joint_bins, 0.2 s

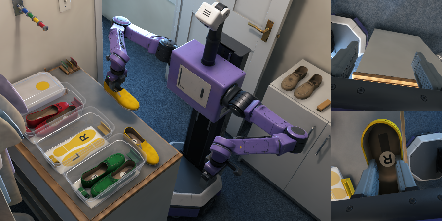R joints 107 81 87 135 -36 -132 10, 360 -305 949, 1 -15 -99, -100 -2 0, 31. L joints 155 79 38 115 -35 -120 -18, 418 379 980, 0 0 -100, 100 0 0, 94. Torso joints 669. Base. Camera 1214 729 2204, -54 -43 -72, -71 70 11

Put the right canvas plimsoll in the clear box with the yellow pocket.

110 115 159 113 147 106 118 110 126 129 128 129 125 130 127 255 131 128 128 128
